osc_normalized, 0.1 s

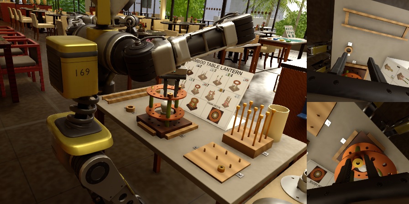R 326 -51 947, 0 0 -100, -83 56 0, 33. L 346 300 1002, 1 0 -100, 100 1 1, 51. Base. Camera -325 -745 1297, 58 72 -38, 79 -61 7

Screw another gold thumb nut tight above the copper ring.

[0.002, 0.003, 0.001, 0.000, 0.000, 0.336, 0.41, 0.000, 0.000, 0.000, 0.000, 0.000, 0.000, 0.06, 0.000, 0.000, 0.000]
